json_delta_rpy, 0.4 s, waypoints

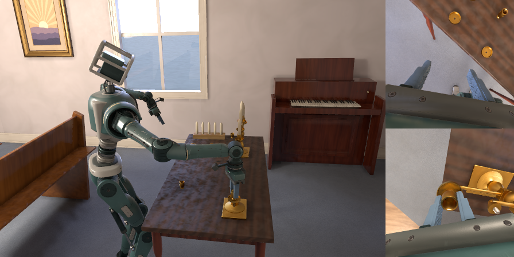R 451 -623 203, 0 0 -100, 9 100 0, 29. L 378 388 237, 41 -1 -91, -1 -100 1, 73. Base. Camera -88 -1654 930, 31 89 -34, 94 -34 -3

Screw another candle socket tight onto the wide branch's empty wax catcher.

{"right": {"position": {"x": 0.9, "y": -0.1, "z": -0.3}, "rotation": {"roll": -0.2, "pitch": 0.4, "yaw": -0.6}, "grip": 0.35}, "left": {"position": {"x": 0.0, "y": 0.4, "z": 0.0}}, "base": {"forward": -0.1, "left": -0.2, "turn_left": 0.0}}
